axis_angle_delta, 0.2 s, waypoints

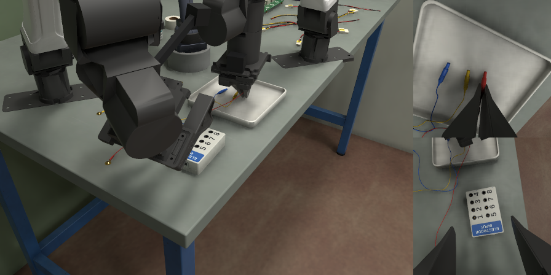R 349 -110 948, -35 41 -84, 75 66 1, 75. L 199 57 872, 1 -1 -100, 64 77 0, 5. Camera 792 -233 1245, -76 27 -60, 33 95 1

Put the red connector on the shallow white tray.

left position: 0.0 0.0 0.0; rotation: -0.52 0.86 0.00 0.2; gripper: 2.0
